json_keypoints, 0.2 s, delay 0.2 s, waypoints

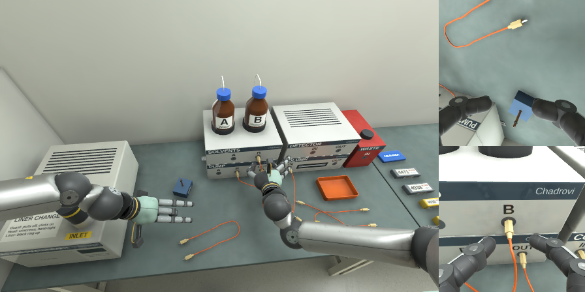R 590 -214 155, 92 -8 -38, -4 -99 11, 37, tips 0 -27 145, 23 100 131, 0 27 147, -23 102 130. L 430 142 143, 22 -40 -89, 17 91 -37, 40, tips 0 29 129, 23 -98 133, 0 -28 130, -23 -102 129. Base. Camera 133 -7 799, 66 -6 -75, -10 -100 0
{"right": {"points": [479.3, -204.1, 200.5, 590.9, -185.9, 151.4, 588.6, -242.0, 157.8], "thumb": [0.0, -27.4, 145.0], "index": [23.0, 99.7, 131.3], "middle": [0.0, 26.9, 146.6], "ring": [-23.0, 101.8, 129.7]}, "left": {"points": [402.5, 190.2, 249.1, 434.6, 169.0, 131.6, 424.4, 114.7, 153.7], "thumb": [0.0, 29.4, 128.9], "index": [23.0, -97.9, 133.3], "middle": [0.0, -27.8, 130.4], "ring": [-23.0, -102.3, 129.1]}, "base": [0.0, 0.0, 0.000]}

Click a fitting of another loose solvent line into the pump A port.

{"right": {"points": [426.4, -203.5, 222.1, 537.7, -184.8, 172.5, 535.5, -241.2, 178.8], "thumb": [0.0, -28.0, 144.8], "index": [23.0, 102.1, 129.3], "middle": [0.0, 26.0, 146.5], "ring": [-23.0, 102.8, 128.7]}, "left": {"points": [392.5, 150.7, 225.5, 425.3, 148.6, 106.3, 387.8, 102.2, 111.8], "thumb": [0.0, 29.3, 128.9], "index": [23.0, -102.5, 128.6], "middle": [0.0, -27.9, 130.3], "ring": [-23.0, -101.6, 129.7]}}
